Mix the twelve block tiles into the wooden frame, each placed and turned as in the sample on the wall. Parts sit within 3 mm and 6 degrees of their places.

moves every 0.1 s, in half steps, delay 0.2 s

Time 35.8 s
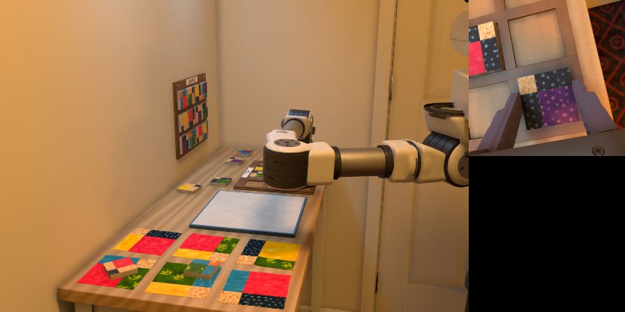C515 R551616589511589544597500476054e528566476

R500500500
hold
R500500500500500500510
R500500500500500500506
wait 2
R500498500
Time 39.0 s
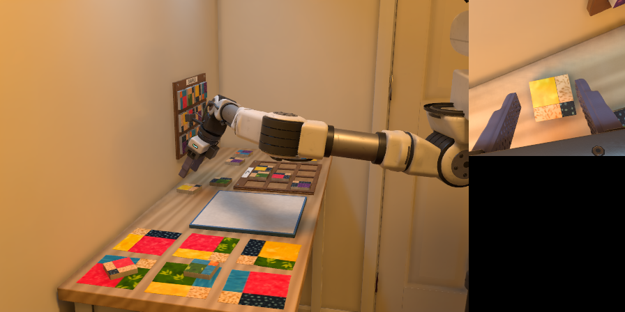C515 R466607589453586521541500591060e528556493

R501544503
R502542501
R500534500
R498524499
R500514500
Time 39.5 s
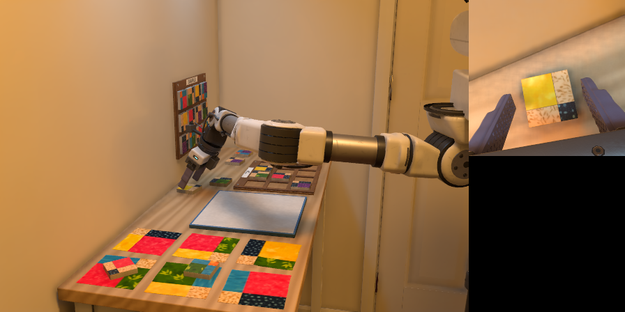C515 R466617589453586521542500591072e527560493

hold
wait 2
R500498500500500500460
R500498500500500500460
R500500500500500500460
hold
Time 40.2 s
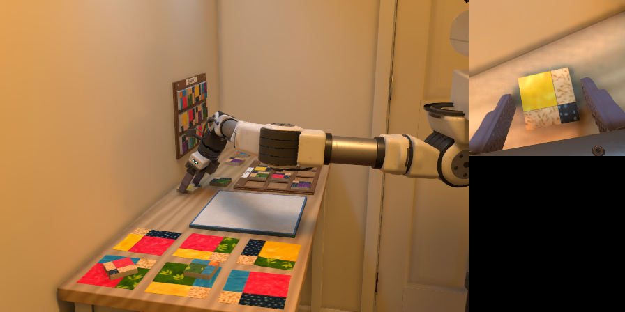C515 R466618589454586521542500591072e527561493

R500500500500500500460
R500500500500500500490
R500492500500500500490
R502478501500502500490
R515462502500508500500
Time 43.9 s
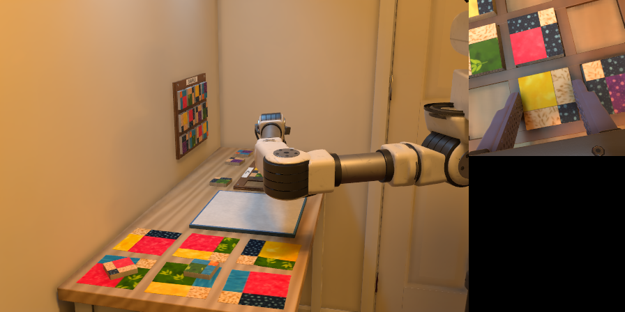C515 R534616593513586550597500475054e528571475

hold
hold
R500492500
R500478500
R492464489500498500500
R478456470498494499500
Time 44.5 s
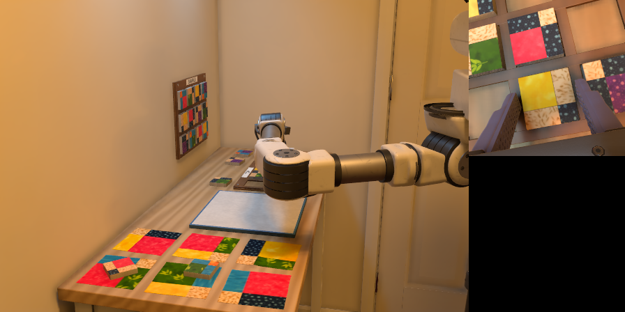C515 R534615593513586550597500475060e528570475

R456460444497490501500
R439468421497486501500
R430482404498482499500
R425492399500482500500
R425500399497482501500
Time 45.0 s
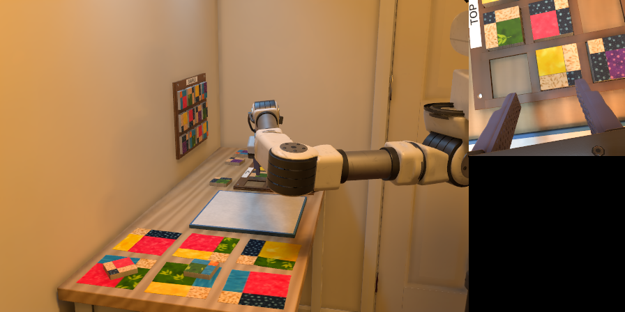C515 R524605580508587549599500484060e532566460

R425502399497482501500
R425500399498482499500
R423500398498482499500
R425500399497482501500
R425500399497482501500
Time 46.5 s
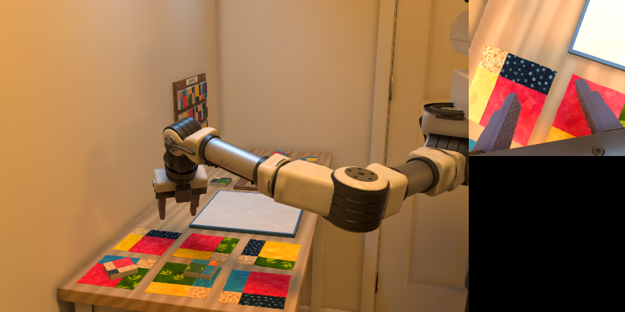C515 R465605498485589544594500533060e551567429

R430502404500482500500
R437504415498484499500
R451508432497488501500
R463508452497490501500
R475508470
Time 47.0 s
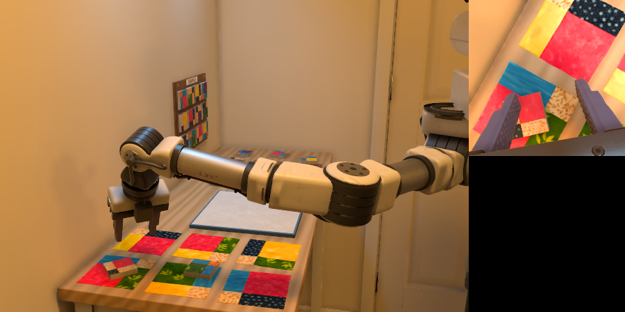C515 R447606472479589540588499548060e547566434

R488504489
hold
R500500500
hold
R500510500500500500512
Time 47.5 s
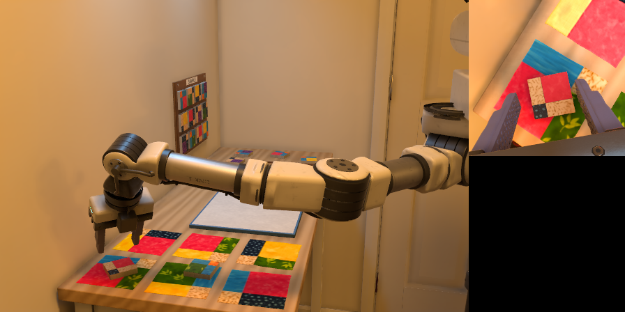C515 R444607468478589539587500550060e545566436

R502526501
R502540501500502500500
R499542502
R499536502
R500528500
R501516498
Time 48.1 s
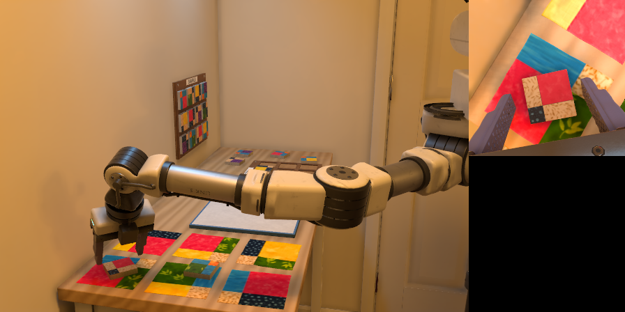C515 R444615468478589539587500549072e545570436

R500506500
hold
R500500500
hold
R500500500500500500460
R500500500500500500460
R500500500500500500460
hold
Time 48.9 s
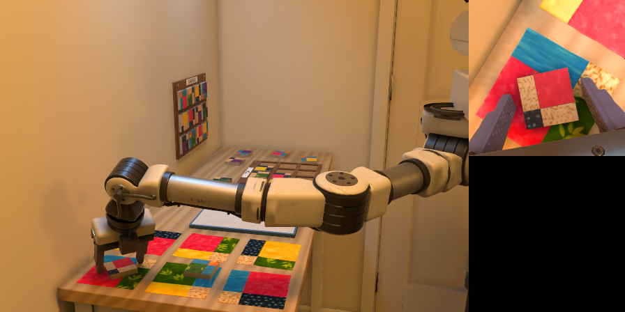C515 R444618468478589539587500549072e546571435

hold
R500500500500500500460
R500500500500500500490
R500500500500500500490
R500492500500500500490
R502476501
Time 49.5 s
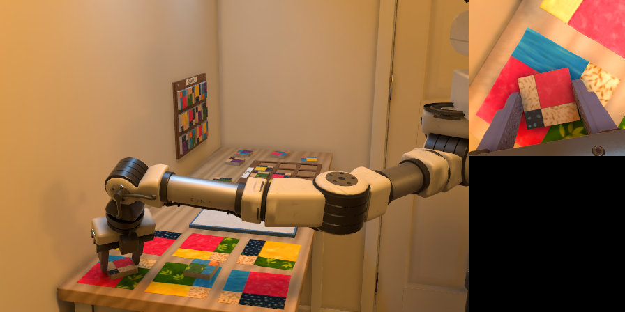C515 R444618468478589539587500549054e546571435

R509462512500498500500
R524454531500496500500
R542458557500492500500
R560468581502488501500
R571482594502486501500e534498464
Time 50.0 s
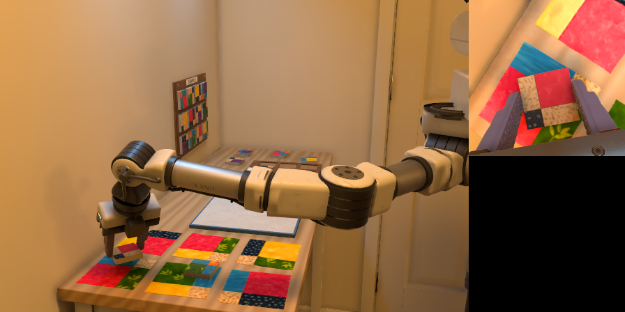C515 R448609474476590538585500552054e549567432

R577492600501486498500
R578498602501486498500
R578502602501486498500
R577500604503486499500
R576500603503484499500
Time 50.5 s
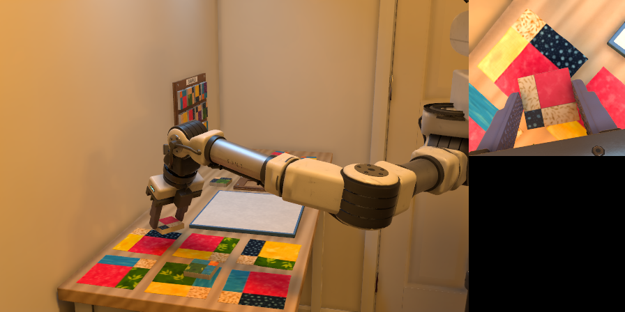C515 R468606501471589534577501563054e555564425

R577502602500484500500
R578502602500486500500
R578500602501486498500
R577500602501484498500
R577500602500484500500
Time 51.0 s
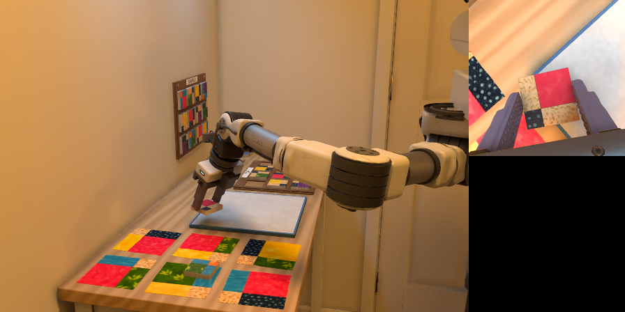C515 R490606531467589530567500574054e550557431

R577500602502484501500
R577498602503484499500
R577500602501486498500
R578500602500486500500
R578500602500484500500
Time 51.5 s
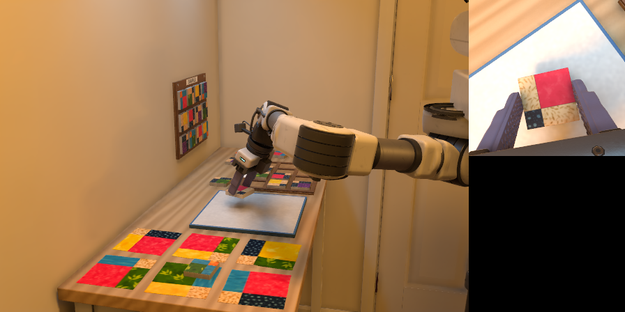C515 R508606555463589525557500582054e538550451

R577498600500484500500
R577500600503484499500
R578500602503484499500
R578500602500484500500
R577500602500486500500
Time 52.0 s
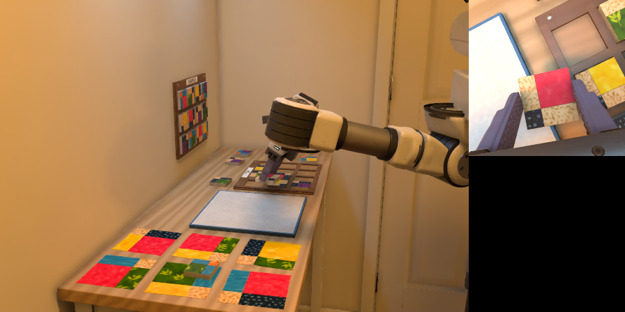C515 R529606583460589520544500590054e530545484

R577500602502486501500
R577502600503486499500
R577506597500486500500
R568510588500486500500
R556514572502488501500
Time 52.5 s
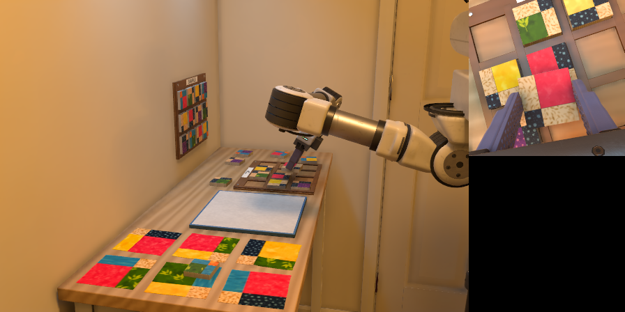C515 R549607610457589514531500595054e535545521

R540518552503492499500
R526520532
R513516518
R505506507500500500500
hold
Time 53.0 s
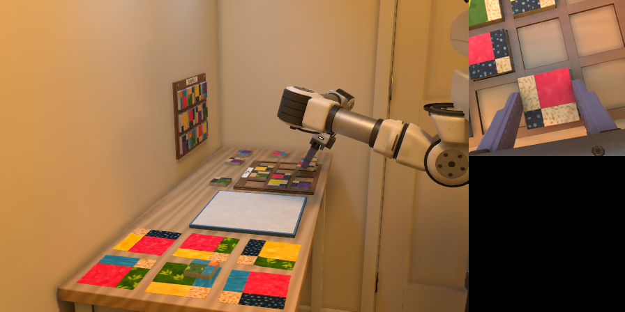C515 R558611622457589512525500597054e542548537

hold
hold
R500506500500498500500
R500512500
R500518500
R498520499
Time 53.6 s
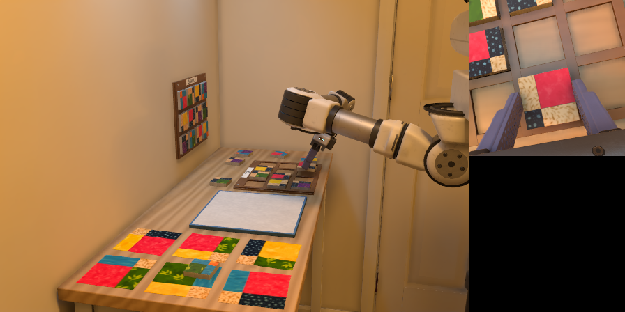C515 R558613623456589511524500597054e542549538

R500516500
R500510500
hold
hold
R500502500500500500510
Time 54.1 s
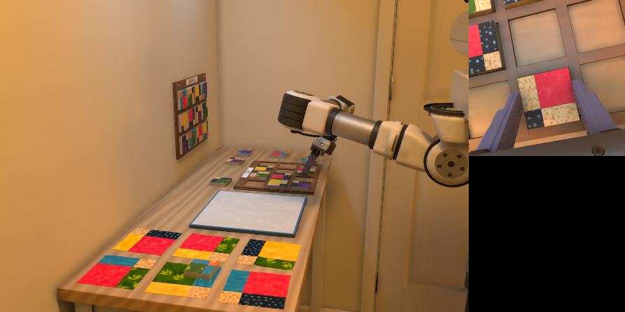C515 R558616622456589511524500597054e542551538

R500502500500500500506
hold
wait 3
R500496500
R500488500
R498476499
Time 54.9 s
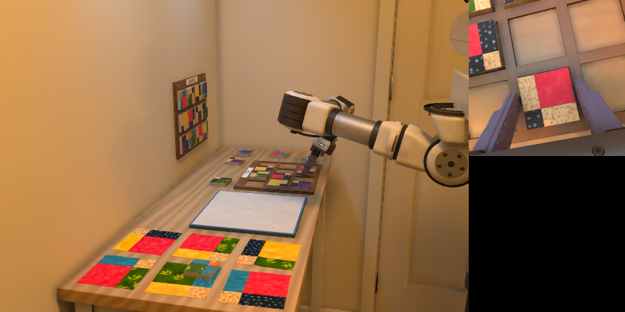C515 R558616622456589511524500597060e542551538

R497464489
R496456475
R493458450
R489462432
R487470424e474484435
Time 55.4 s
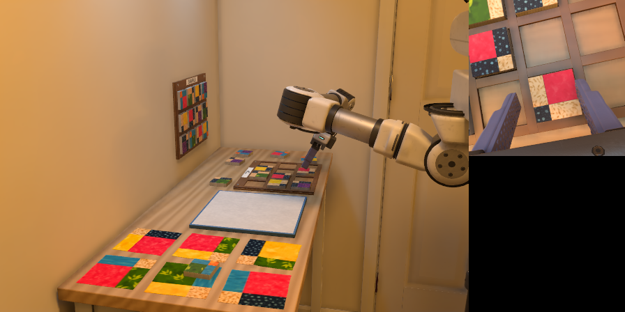C515 R558608619456589511524500597060e540545532

R488476427
R491484438
R494488453
R496494475
R498498492
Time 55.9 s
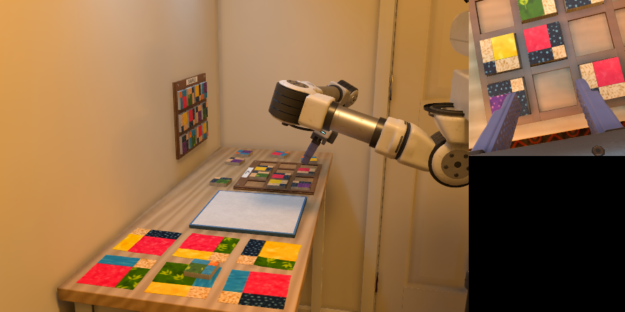C515 R555601600456589512524499597060e534542516

hold
hold
B500498500
B500495500
B501490500
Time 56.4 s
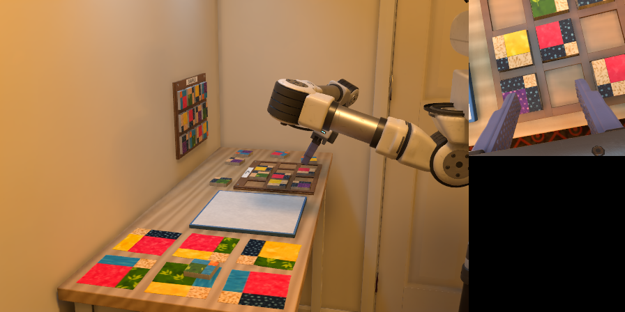C515 R555601599456589511524500597060e534541516

B502484500
B502478500
B503473500
B503469500
B503466500
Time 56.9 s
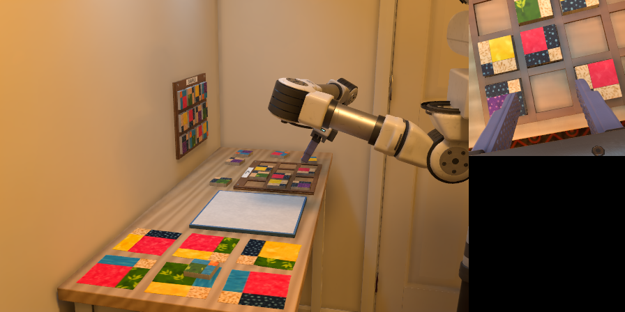C515 R556600608456589511524500597060e536541525

B504463500
B504460500
B505458500
B505457500
B504457500
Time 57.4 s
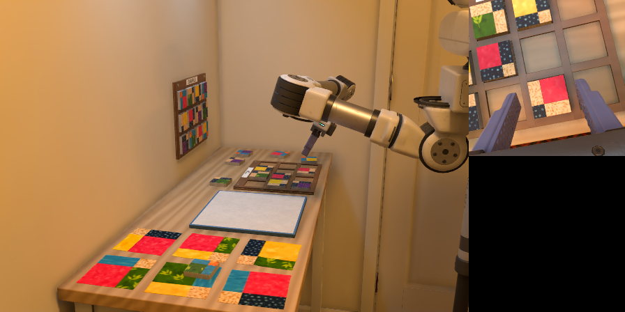C515 R559601628456589511524500597060e539541545

B504457500
B504458499
B504460499
B504463500
B504466500
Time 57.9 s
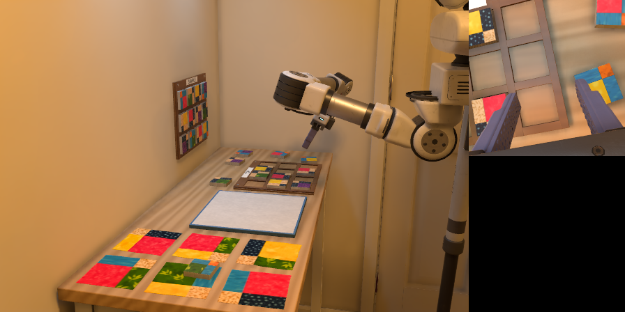C515 R563601651456589511524500597060e542541568

B503470500
B503474500
B502479500
B502484500
B501490500
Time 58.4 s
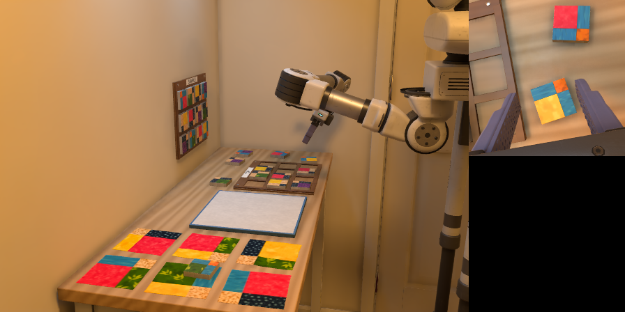C515 R565601667456589511524500597060e544541583

hold
hold
hold
hold
hold
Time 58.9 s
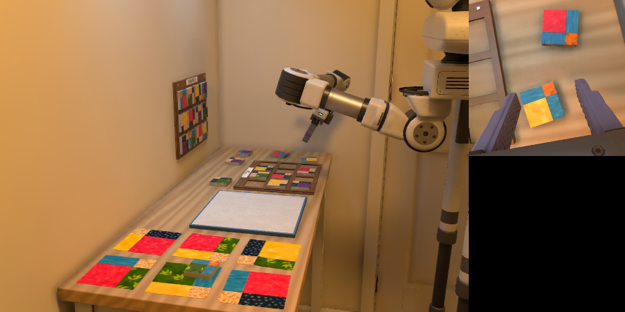C515 R565601668456589511524500597060e544541585

R500504496498496499512
R502508492499492497500
R502518488498486495500
R502526483499482493500
R502528483498484495500
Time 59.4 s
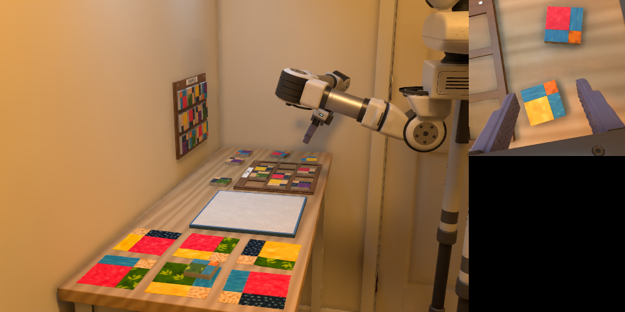C515 R565602667458590508519500598072e544542586

R502524488500486496500
hold
R501504498
hold
hold
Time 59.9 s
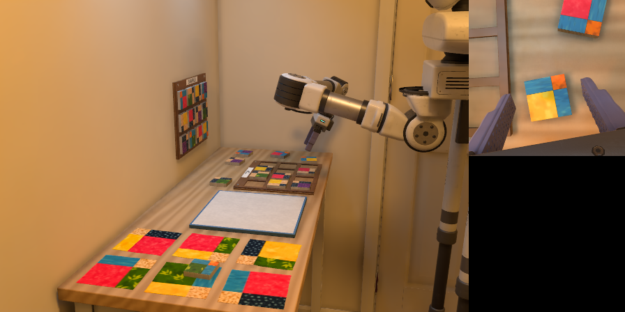C515 R566607664460592504509499600072e543545586

R502516496498502499500
R506534494498504499500
R506542494
R502540496
R500532500
R500522500
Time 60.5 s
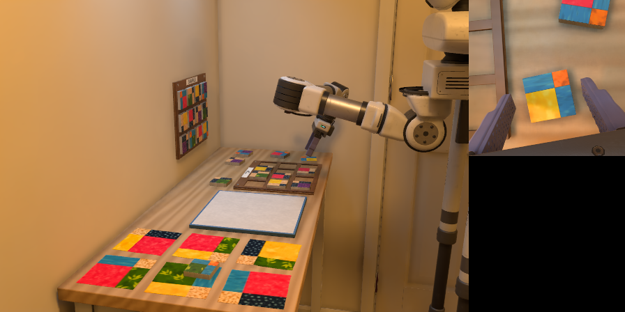C515 R567615663460592504511500599072e542549586

R500510500
hold
hold
R500500500500500500460
R500500500500500500460
R500500500500500500460
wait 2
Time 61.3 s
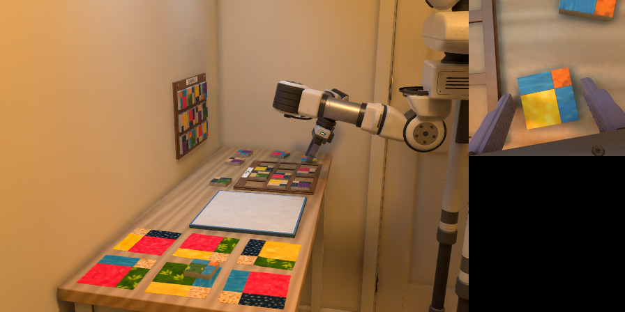C515 R567618663461592504511500599072e542550586

R500500500500500500460
R500500500500500500490
R500500500500500500490
R500498500500500500490
R500484500500502500500
R499468497500504500500
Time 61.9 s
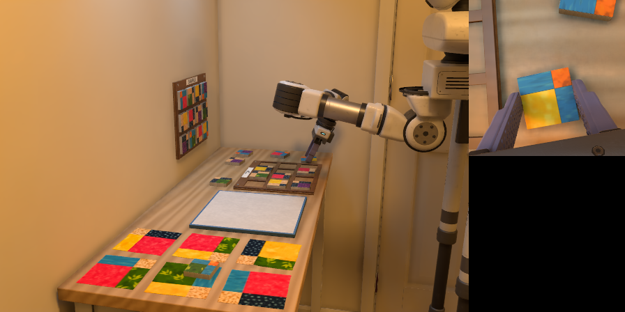C515 R567618663461592504511500599054e542550586

R498456492500516500500
R496454486500530500500
R496462482500546500500
R495476477500556500500
R494488474499562502500
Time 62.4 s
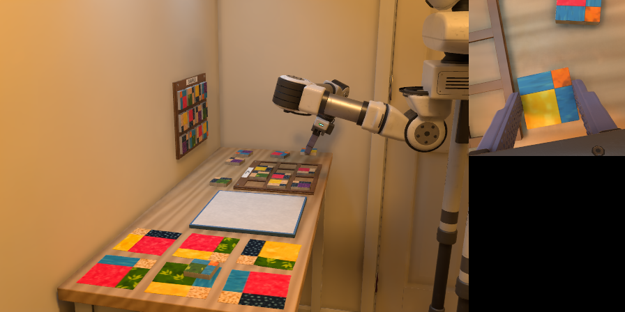C515 R566608661462592513532500595054e541545578

R495496472500562500500
R497500473498562499500
R497502473498564499500
R498502471500564500500
R498502471500562500500
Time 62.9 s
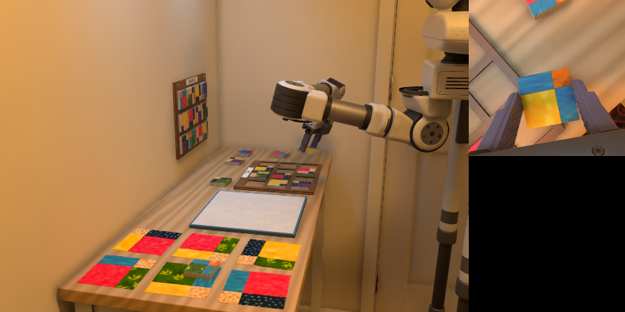C515 R565606654475592531578500562054e539549556

R499502470500562500500
R499502470498564499500e506542435
R499506470498562499500e507546442
R498512471500558500500
R498516474499550502500
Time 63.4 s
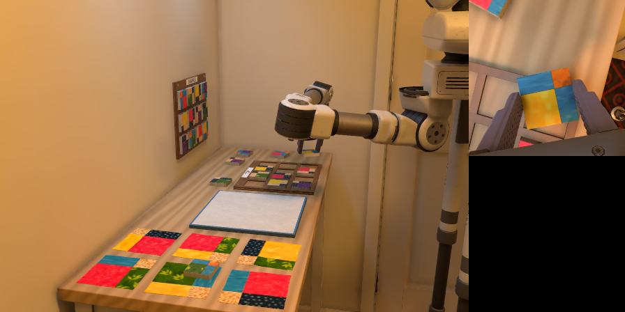C515 R565607646497592540600499510054e540559537

R498518478499542502500
R497520485500530500500
R499522490500518500500
R500514496
hold
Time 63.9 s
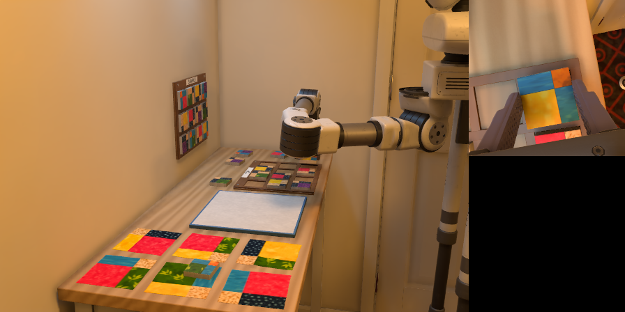C515 R564611641510592539597500476054e542566530

hold
R500504500
R502510501
R502516501
R502518501
R500514500
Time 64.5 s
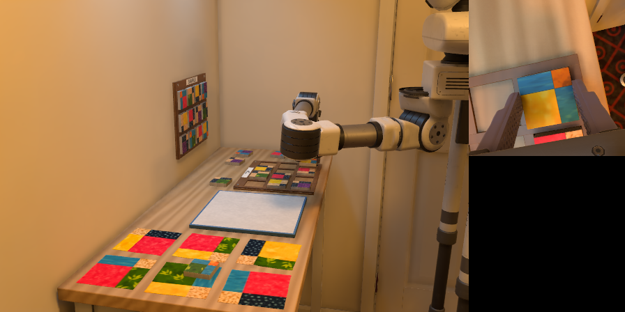C515 R565613641509592539597500476054e542567530

R500508500
hold
hold
R500502500500500500510
R500502500500500500506
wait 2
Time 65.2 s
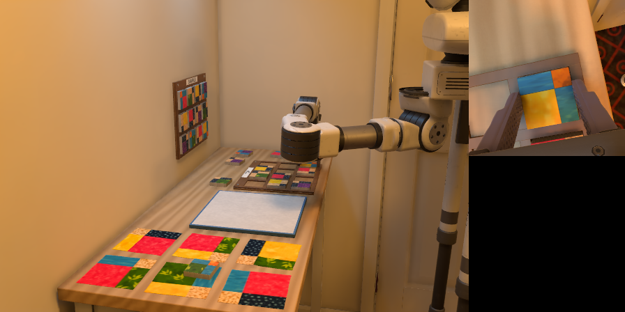C515 R565616641510591539597500476054e542569530

hold
hold
R500496500
R500484500
R498470504500502500500
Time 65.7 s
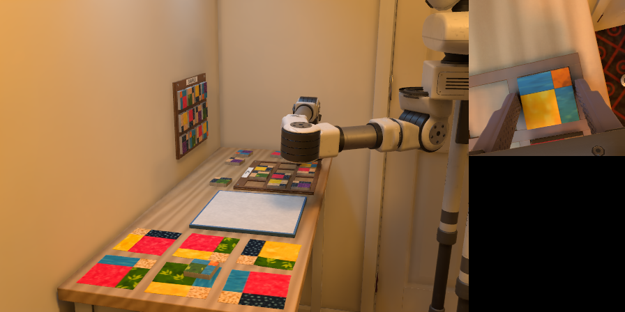C515 R565616641510592539597500476060e542568530

R489458524500504500500
R477456549500508500500
R465464581501514498500
R455476603503518499500
R449488613503520499500
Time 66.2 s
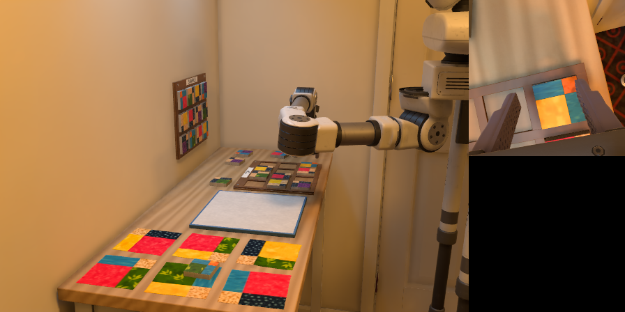C515 R561607648511592538596500472060e539564540

R446496614502520501500
R452502604502518501500
R459506587502516501500
R469510565502512501500
R478512545502508501500
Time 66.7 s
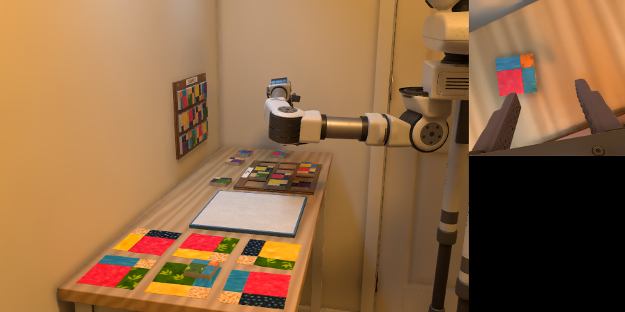C515 R548605676519591537589499455060e537565568

R489508524
R495502509
hold
hold
R500518500500500500512
